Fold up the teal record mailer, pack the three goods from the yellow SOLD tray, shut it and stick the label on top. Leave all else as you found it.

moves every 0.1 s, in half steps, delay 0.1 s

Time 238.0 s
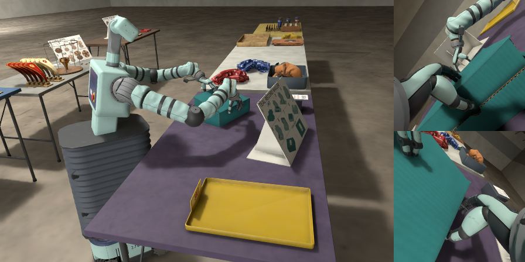C526 R543660643484597516571500570057t513504605i518574605m503574605e491631560 L513647676527593475432537564061t512496605i518424605m503422605e424631734

L480502515507500508500
Rt499500500 L490508509509500510500t500505500i500499500m500501500
L496518505510500511500
L497526501510500511500
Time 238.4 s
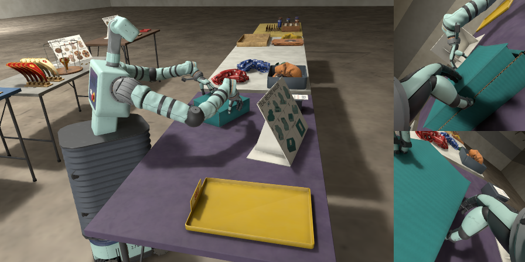C526 R543660643484597516571500570057t513504605i518574606m503574605e491631560 L510650679520596481430528566055t513494605i518426606m504426605e423628737

Ri500500499 L498526499509500510500i500499499
L498518499507500508500i500500499
L497516501
Lm500502502
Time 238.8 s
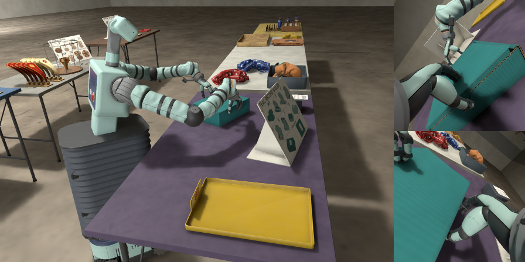C526 R543659643485597516571500570057t512504605i518574605m503574605e491631560 L510652679517597485429522567059t513495605i518424605m503424604e424627736

hold
Li500502501
L497506501i500503501m500503503
L492486503
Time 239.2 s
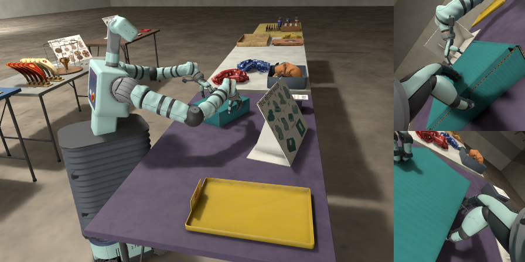C526 R543660643484597516571500570057t512504605i518574605m503574605e491631561 L509652679517597485429523567059t513496605i518425605m503424604e424628736

Ri501499501 L484476506499500502500m500504503
L471476511497500497500m500503501
R494494499500502500500 L453486521494498493500i500499500m500500499
R495498498 L438500531490498489500
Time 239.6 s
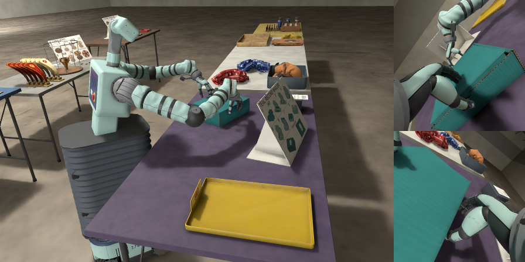C526 R543660643484597516572500570057t512504605i518574606m503574605e491631560 L504649682519597483429526566056t513496605i518427606m503427607e418627741

R496502498500502500500 L438510531490498489500
R498502499500502500500 L454516523493500492500
R498502499500502500500 L475528513495500498500
R498504499i499500500 L489548504
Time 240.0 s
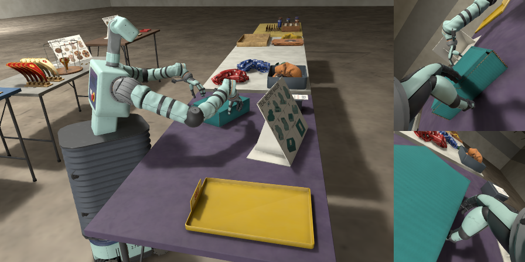C526 R543660642484597516573500569057t512504605i518574606m503574605e490631560 L495652687525594478431534564057t513496605i518426606m503426606e407632747

R498502499 L499554497
R498500499 L502544496
R496498500 L502526495
R495498502 L506512492
